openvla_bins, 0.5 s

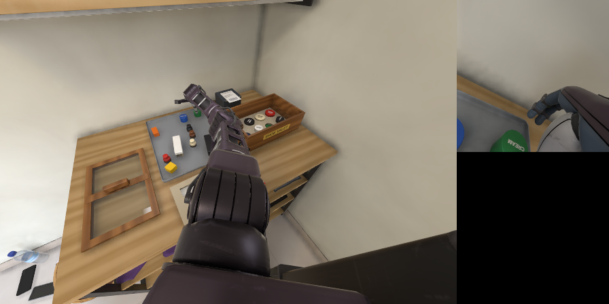R -175 -246 834, -3 46 89, -10 -89 45, 53, tips 12 7 105, 20 72 106, 5 72 106, -8 34 55, -18 33 50. Base. Head -83 49. Camera 525, 0 -66 -75

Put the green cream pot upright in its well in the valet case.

128 140 142 128 128 126 169 128 128 128 128 128 128 128 128 128 128 128 128 128 128 128 128 128 128 128 128
